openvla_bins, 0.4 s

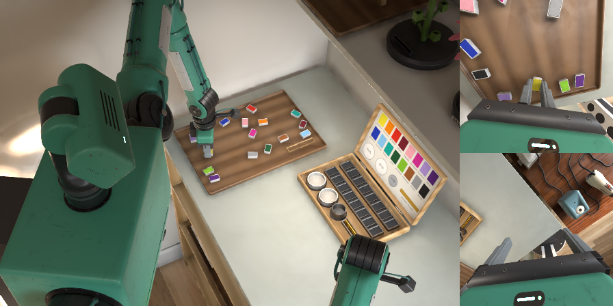R 265 329 1369, 3 64 77, -12 77 -63, 110. L -67 -8 1932, 4 64 76, -1 76 -65, 18. Camera 1509, -4 -64 -77

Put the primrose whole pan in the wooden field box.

128 128 128 128 128 128 255 172 120 108 127 120 119 0
